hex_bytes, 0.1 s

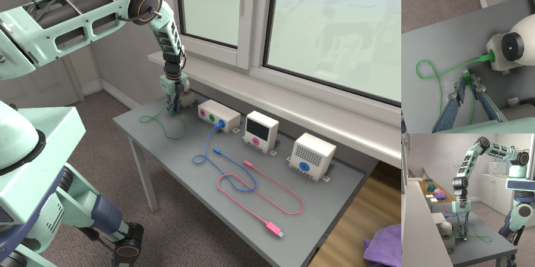R -152 552 897, -14 98 16, 74 0 67, 18. Base. Camera 578, -3 61 79, 100 5 0

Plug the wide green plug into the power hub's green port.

7F58097937EF801839FFC800800800
